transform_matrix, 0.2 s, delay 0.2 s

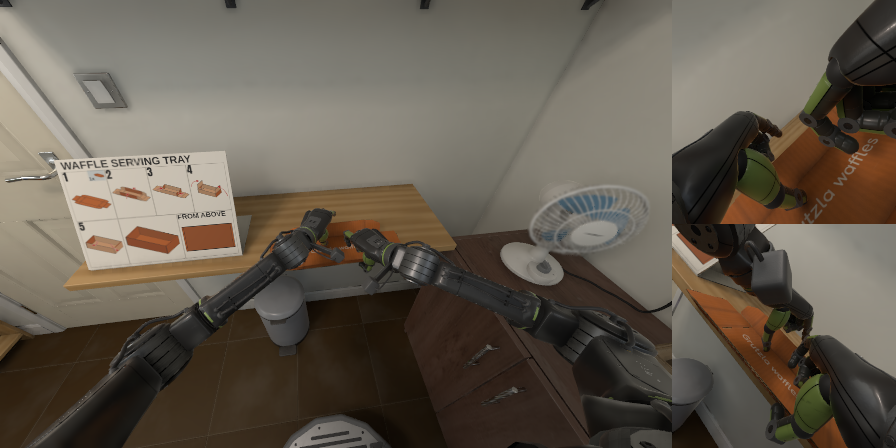R 508 -112 35, 39 19 -90, 79 43 43, 32, tips 16 14 108, 16 78 107, 6 43 74, -10 40 66, -21 39 60. L 613 -52 43, 50 -26 -83, -75 35 -56, 52, tips 16 -4 125, 15 -99 125, 6 -44 74, -10 -40 66, -22 -39 60. Base. Head -7 42. Camera 103 -11 525, 74 -9 -67, -12 -99 0
right matrix: -0.472 0.793 0.386 0.508 0.882 0.432 0.190 -0.112 -0.016 0.430 -0.903 0.035; gripper: 0.032; thumb: 0.016 0.014 0.108; index: 0.016 0.078 0.107; middle: 0.006 0.043 0.074; ring: -0.010 0.040 0.066; little: -0.021 0.039 0.060
left matrix: -0.439 -0.747 0.499 0.613 -0.898 0.353 -0.261 -0.052 0.018 -0.563 -0.826 0.043; gripper: 0.052; thumb: 0.016 -0.004 0.125; index: 0.015 -0.099 0.125; middle: 0.006 -0.044 0.074; ring: -0.010 -0.040 0.066; little: -0.022 -0.039 0.060
base: 0.000 0.000 0.000
head: -0.121 0.732

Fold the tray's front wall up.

right matrix: -0.507 0.818 0.272 0.535 0.862 0.486 0.147 -0.111 -0.012 0.309 -0.951 0.033; gripper: 0.029; thumb: 0.016 0.016 0.106; index: 0.016 0.078 0.108; middle: 0.006 0.043 0.073; little: -0.021 0.039 0.059
left matrix: -0.435 -0.745 0.506 0.614 -0.900 0.348 -0.261 -0.052 0.019 -0.570 -0.822 0.032; gripper: 0.065; thumb: 0.018 0.009 0.123; index: 0.015 -0.100 0.125; ring: -0.010 -0.041 0.066; little: -0.021 -0.039 0.060
